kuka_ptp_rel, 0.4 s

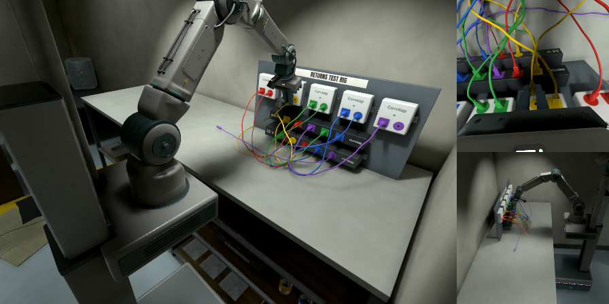R joints -4 34 -2 87 2 34 -1, 717 30 226, 42 2 -91, -4 100 0, 12. Torso joints 594. Base. Camera -162 -503 551, 60 62 -51, 72 -69 2

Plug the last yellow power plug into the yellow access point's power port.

PTP_REL {A1 -0.15, A2 0.66, A3 -0.06, A4 -1.28, A5 -0.05, A6 0.65, A7 0.16}
GRIP(0.2)
